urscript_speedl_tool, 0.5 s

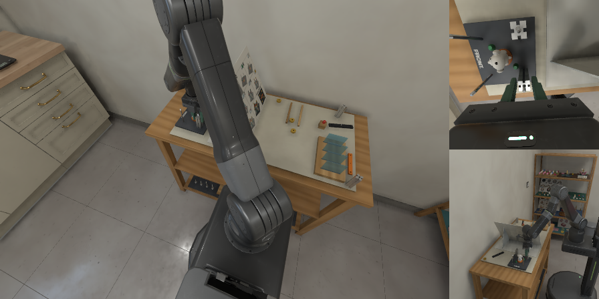R -121 639 618, 0 100 0, 93 0 -37, 31. Base. Camera 728, 0 82 57, 100 0 0

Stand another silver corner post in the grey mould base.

speedl(in_tool([0.004, 0.019, -0.220, 0.00, -0.01, 0.00]), a=5)
rq_move(167)
set_base([0.000, 0.000, 0.000])
